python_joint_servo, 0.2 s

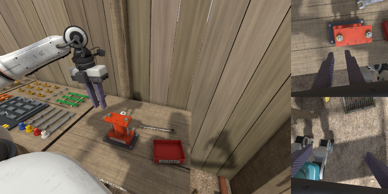R joints 129 62 -84 118 -52 115 -114, 300 -270 362, 0 0 -100, 0 -100 0, 128. L joints 80 96 -59 113 -77 106 -137, 320 458 237, 3 -8 -100, 39 -92 8, 26. Torso joints 376. Base. Camera 138 57 544, 64 53 -56, 64 -77 0
right.servo_j([2.243, 1.089, -1.461, 2.064, -0.912, 2.005, -1.996])
right.gripper.move(0.128)
left.servo_j([1.399, 1.668, -1.026, 1.969, -1.338, 1.853, -2.385])
left.gripper.move(0.026)
torso.move(0.376)
base.move(0.000, 0.000, 0.000)

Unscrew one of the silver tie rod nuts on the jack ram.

right.servo_j([2.245, 1.087, -1.460, 2.062, -0.911, 2.007, -1.996])
left.servo_j([1.450, 1.633, -1.089, 1.958, -1.379, 1.864, -2.383])
torso.move(0.375)
